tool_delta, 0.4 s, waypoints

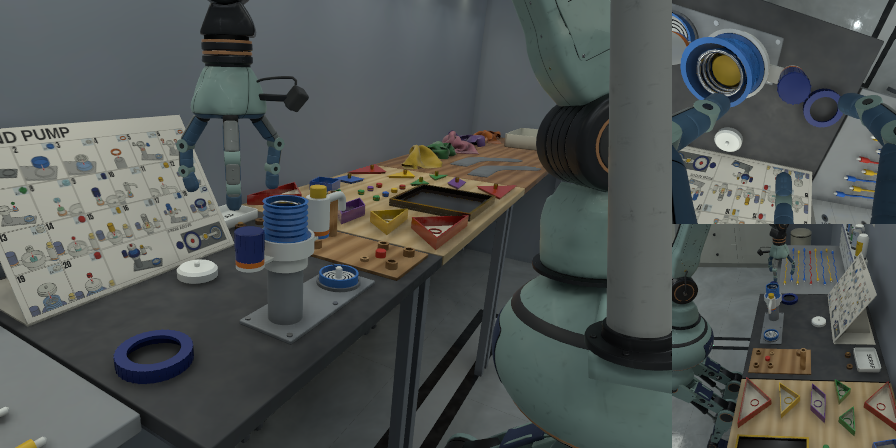R -129 153 609, 1 100 0, -74 1 -68, 105, tips 0 -61 147, 53 30 147, -53 30 147. Base. Camera 376, 1 31 95, 100 -4 0

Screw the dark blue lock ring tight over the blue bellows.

R488597544500499440501t500499500i501501500m499501500 B500500500
